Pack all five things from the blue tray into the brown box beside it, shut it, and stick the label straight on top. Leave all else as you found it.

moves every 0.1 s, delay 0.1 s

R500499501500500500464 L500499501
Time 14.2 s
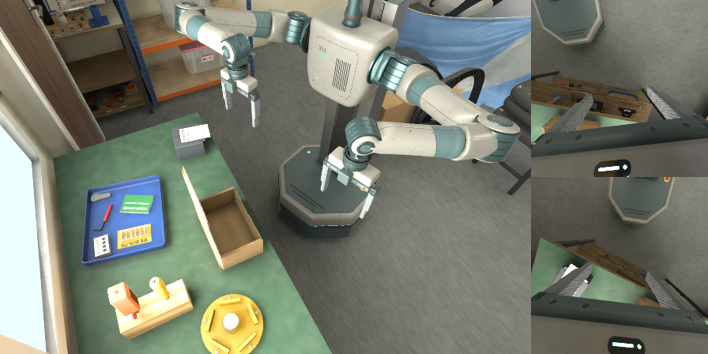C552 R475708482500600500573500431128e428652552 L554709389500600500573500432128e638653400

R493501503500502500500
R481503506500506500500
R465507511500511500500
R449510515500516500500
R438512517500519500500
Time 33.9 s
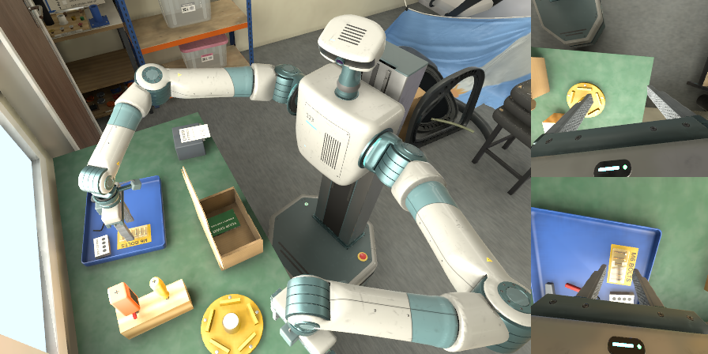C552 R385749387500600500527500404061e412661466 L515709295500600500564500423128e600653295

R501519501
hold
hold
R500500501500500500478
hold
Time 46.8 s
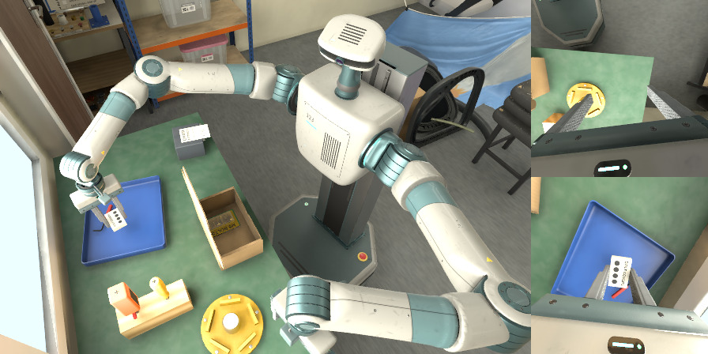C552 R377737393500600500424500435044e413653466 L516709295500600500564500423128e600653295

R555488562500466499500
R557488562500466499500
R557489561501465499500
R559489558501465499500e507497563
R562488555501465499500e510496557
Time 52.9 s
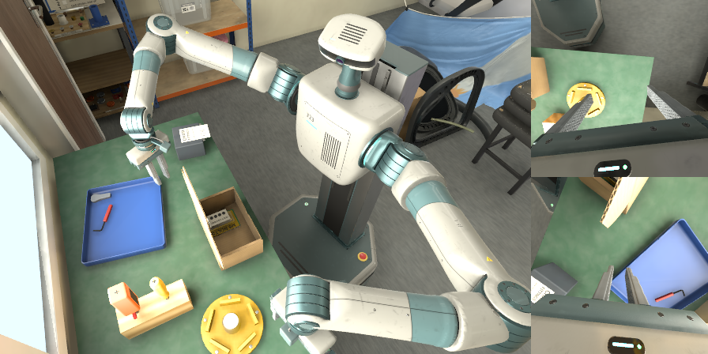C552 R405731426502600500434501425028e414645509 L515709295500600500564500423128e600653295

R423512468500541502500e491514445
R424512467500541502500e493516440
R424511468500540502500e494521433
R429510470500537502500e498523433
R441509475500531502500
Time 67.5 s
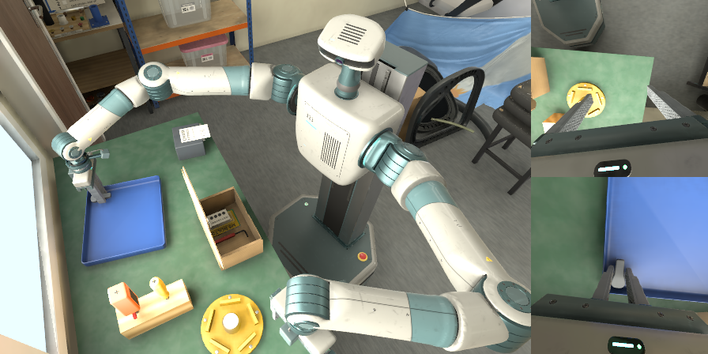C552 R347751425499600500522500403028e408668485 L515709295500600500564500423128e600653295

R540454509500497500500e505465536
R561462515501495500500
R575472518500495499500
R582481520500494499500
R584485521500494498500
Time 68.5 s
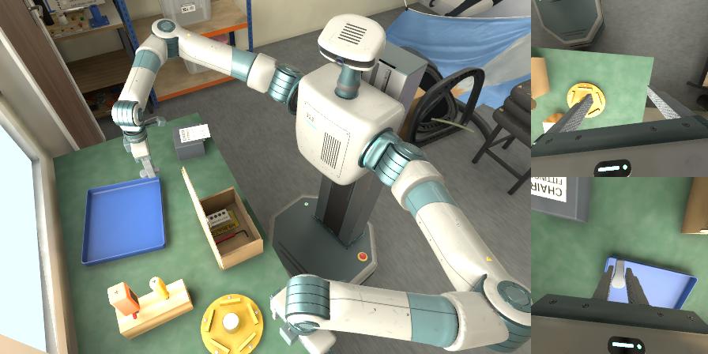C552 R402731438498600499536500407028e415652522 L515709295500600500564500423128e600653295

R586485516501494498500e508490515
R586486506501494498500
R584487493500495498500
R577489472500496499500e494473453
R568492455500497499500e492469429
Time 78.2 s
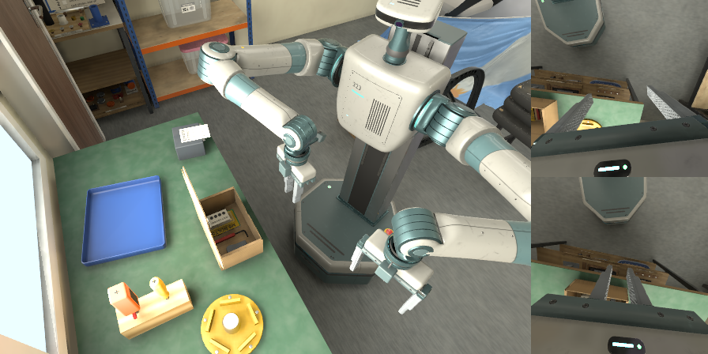C552 R518717401499600500550500413034e463641465 L564701323500600500568500427128e648646328

R473493513500515500500 L484489508512489516460
R454488522500526500500 L475483511520483525460
R442485528500533500500 L469478514525478530460
R433482532500538500500 L466474514530476532460
R429481533500540500500 L464472514534474532471e534526504
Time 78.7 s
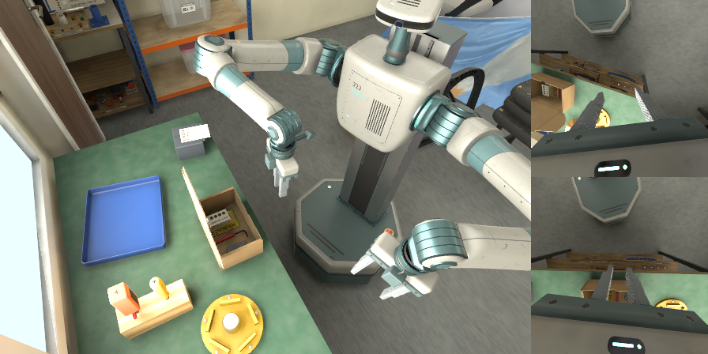C552 R503713407499600500524500403030e455639480 L556697326472594518576534444048e658653329

R427481532500541500500 L464472512538474529500
R425481529500541500500e489493552 L464471511540474527500
R424482523500542500500 L464471509542474524500
R424481517500542500500 L464471509543474522500
R424481510500542501500 L464472507545474519500
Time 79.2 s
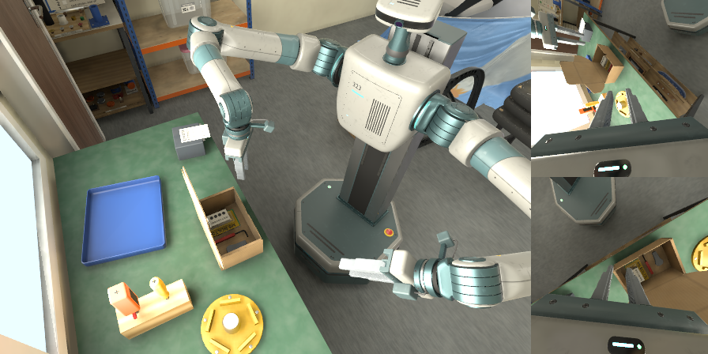C552 R473706417500600500467500406030e450637500 L541686330430558541564577501030e669663331

R424481503500542501500 L463473506546475517500
R424482495500541501500 L463474505547475514500e503519501
R426483490500539501500 L463476505548476511500
R436485487500534501500 L463478504549476507500
R450489488500527501500 L463481503549477504500
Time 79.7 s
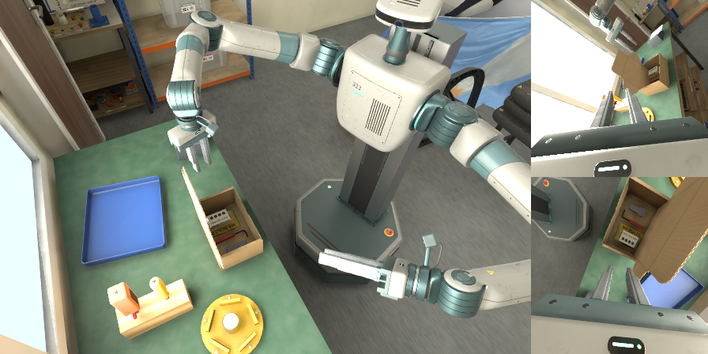C552 R445699416501600500424501435030e450637501 L528676332409518537538569561030e671669331

R469492492500517502500 L463483503549478501500
L463486503549478499500
L462490503549478496500
Re501501496 L462494504547477492500e462483490
L463497504542477487500e455465491
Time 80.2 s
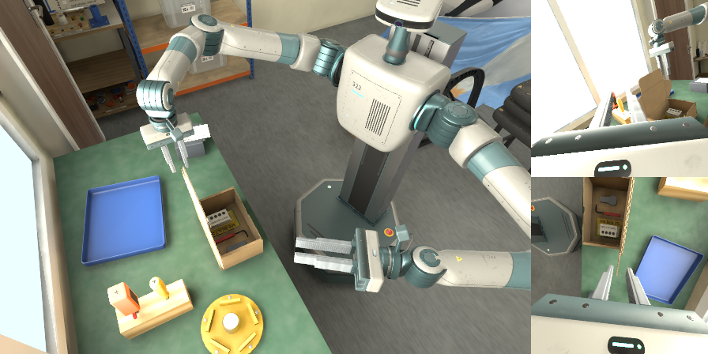C552 R432697413500600501410500455030e451636496 L512670333401498511511512599030e664672329

L465502504536478483500
L466506503530477478500
L466510503525475472500
L466513504521472466500
L468515504516470462500
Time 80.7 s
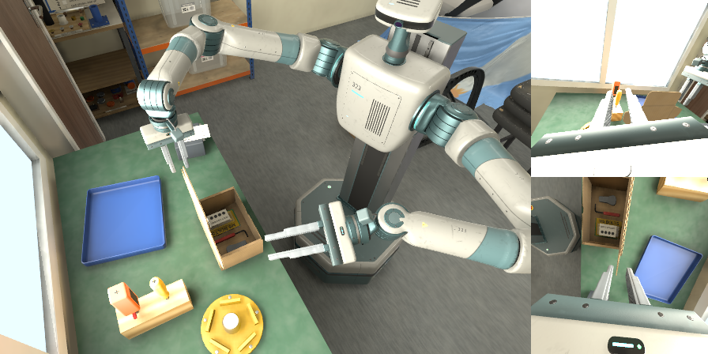C552 R432697412500600501411500455030e451636495 L495671333405526481471461588030e638647327

L470516505513467460500
L472516505510463461500
L475515506509461464500
L478513507509460468500
L481512509511459473500
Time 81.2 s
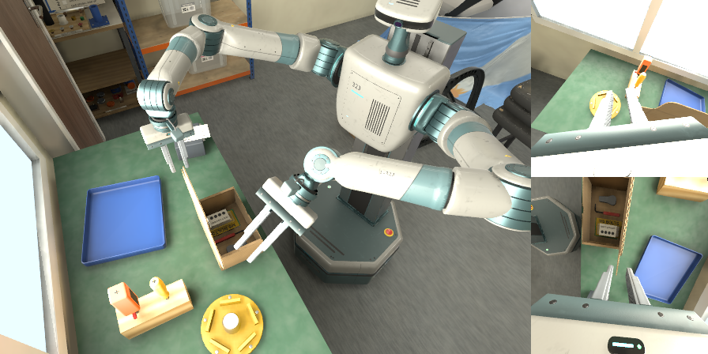C552 R432697413500600500411500455030e451636495 L483678333448572454419476554030e596621344

L484511511517460480500
L487511512524460486500
L489510512530461493500
L489510513532462497500
L486514516531466499500
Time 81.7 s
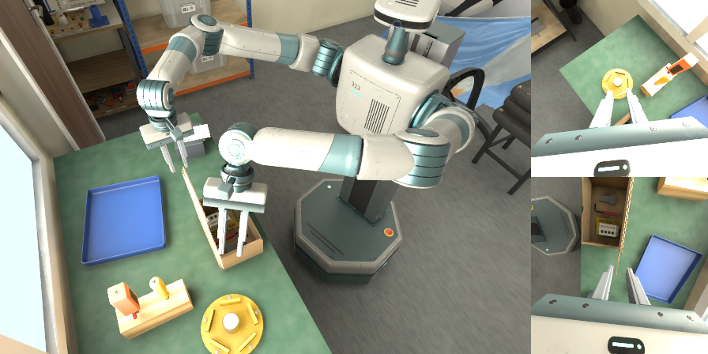C552 R432697413500600500411500455030e451636496 L477682337491591460400491503030e569624358

L482519520527470500500
L478525524523475501500
L475531527516481501500
L476531527511487501500
R502499500 L484523520
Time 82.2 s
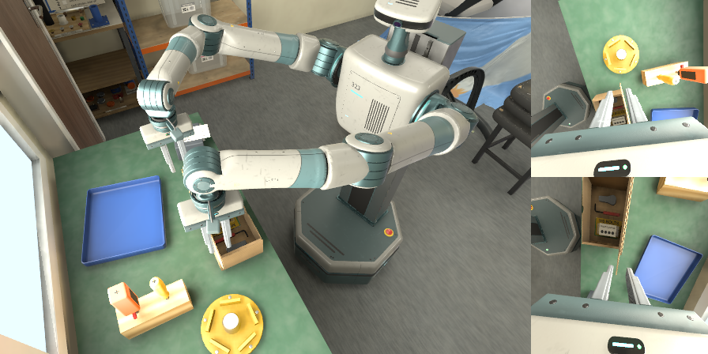C552 R432697413500600500411500455030e451636496 L467692345500600497409499459030e547641373

hold
hold
hold
L504500501500500500500
hold
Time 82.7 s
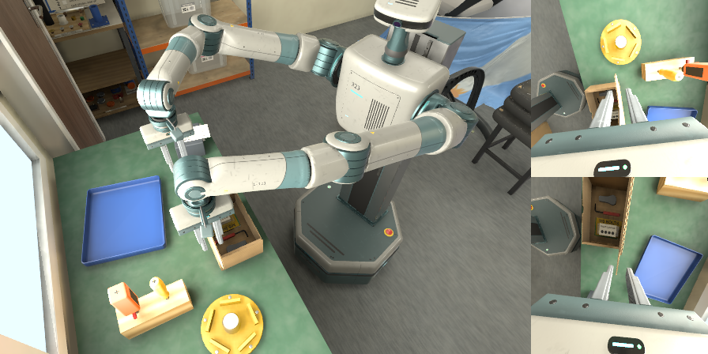C552 R432697413500600500411500455030e451636496 L463696349500600500411500455030e543644377

hold
hold
hold
hold
hold
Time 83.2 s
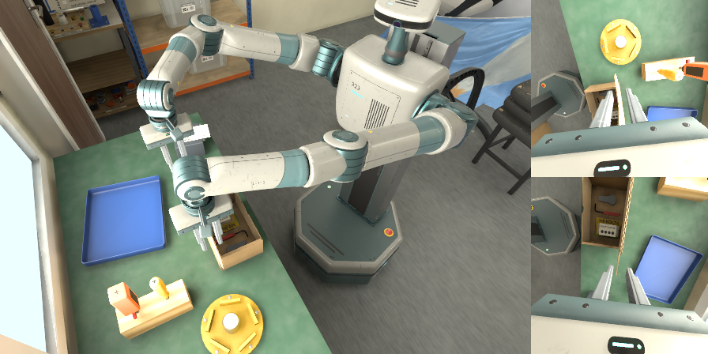C552 R432697413500600500411500455030e451636496 L463696349500600500411500455030e542645379

R502498499
R503498499
hold
hold
hold
R502507500 L506508501
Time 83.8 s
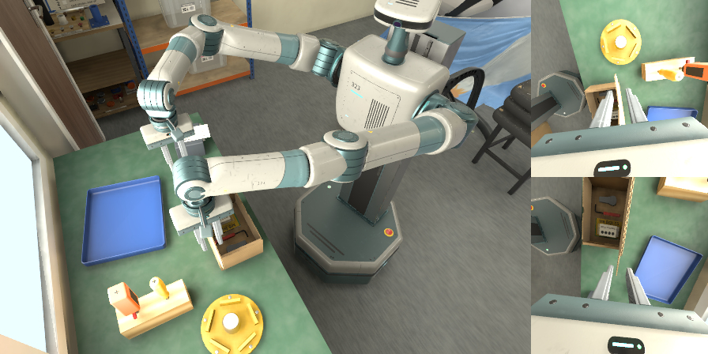C552 R432697412500600500411500455030e452636495 L463696349500600500411500455030e542645379

R503516500499500500500 L507517500e512503480
R503526500 L508527500e514507475
R502530500 L507531500e512509479
R502529500 L505530501e507513486
R501525501 L504525501e504515491
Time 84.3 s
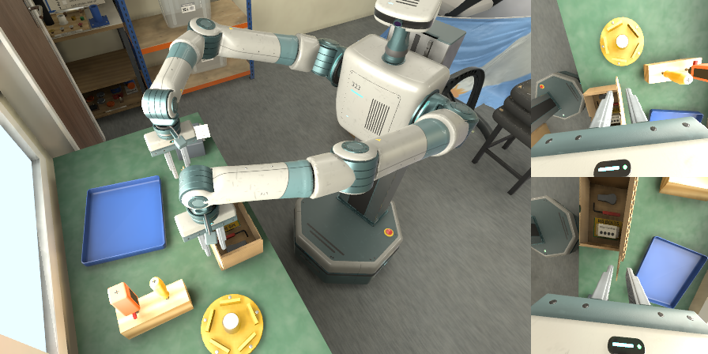C552 R433705412500600500411500455030e450639496 L465705349500600500411500455030e547645371

R501516500 L503517501e500513497
Le498509501
hold
R502499500500500500470 L503500501500500500470
hold
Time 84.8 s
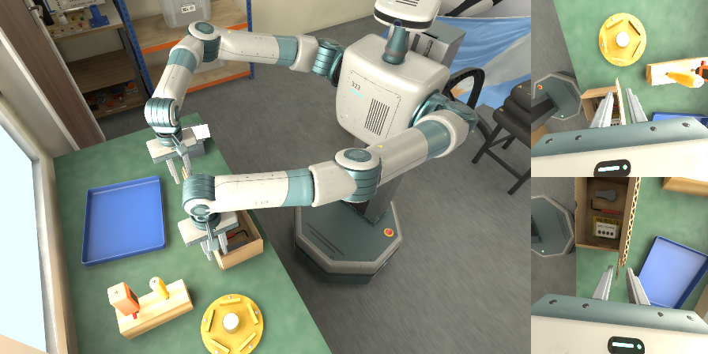C552 R433710412500600500411500455025e449642497 L465710349500600500411500455015e549648367

hold
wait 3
R502499500
hold
L504499501
hold
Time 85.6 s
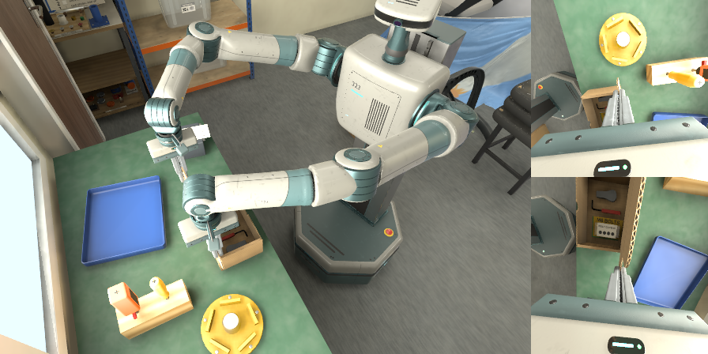C552 R433710412500600500411500455002e449643497 L465710349500600500411500455002e549648367

hold
hold
hold
R503499501500507500500 L505499502500493500500
R506499501500515500500 L507499503500485500500
R510499502500525500500e502495500 L510499505500475501500
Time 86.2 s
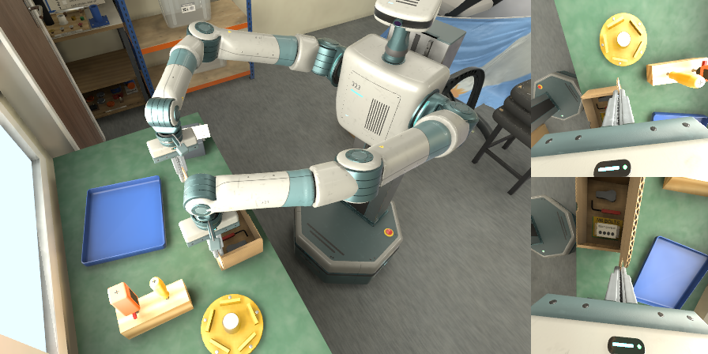C552 R433710412500600500410500456002e449642497 L465710349500600500411500454002e549648367

R512499502500532500500 L511499507500468501500
R515499502499537501500 L512499510500463501500e511492490
R516499501499540501500 L512499511500460501500e511489492
R517500499499541501500 L511499513500459502500
R517500498498541502500 L511500514500459502500
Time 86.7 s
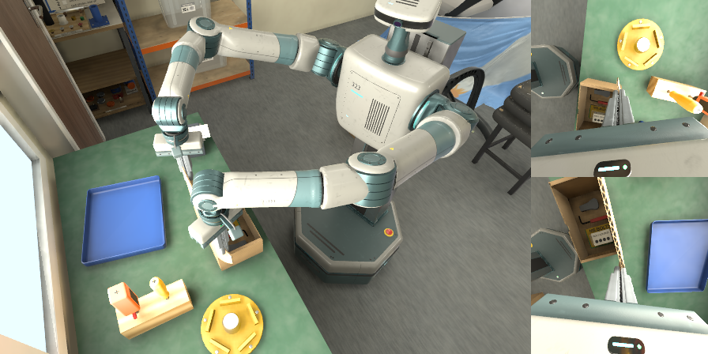C552 R437710413499600499400499497002e450639499 L469710352499600499438499421002e555644361

R518500497498541502500 L510500515500459503500
R518500496497541503500 L509500516500459504500
R518501495495541504500e505489497 L508501516500459506500e513487492
R518502494494540505500e505487498 L508502517500460508500e515485492
R519503494492540507500 L509503517500461510500e518483491
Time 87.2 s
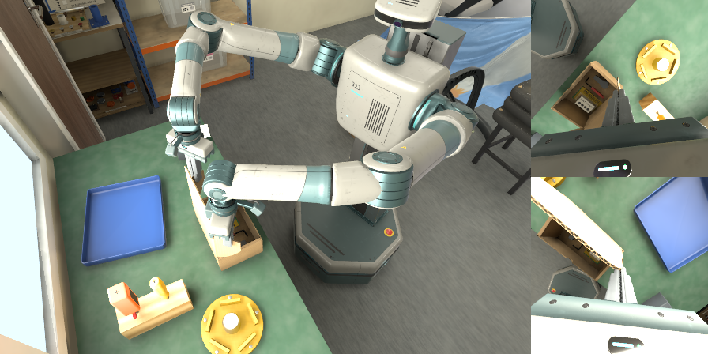C552 R443711412495600497415497552002e451636500 L472711358495600497491497400002e561639357

R520505494490538508500 L509505518500462513500e520482490
R521508496487535513500 L511508517499465518500
R522512499485529517500 L513511516497470523500
R521515503484520521500 L516515514494480526500
R520517506485511523500 L518516511492489526500e527476494
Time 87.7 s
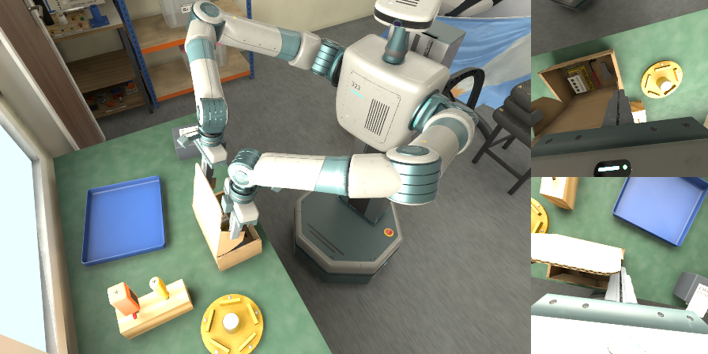C552 R451714410474596487454500589002e454628501 L475714365474596486544499410002e574627352

R517518507487505523500 L518517509491496524500e520481497
R514517507490502522500 L516516507491499521500e513491496
R511514506492501517500 L513513506493500517500e507502494
R507509504495501511500 L508508504496500511500e503506494
hold
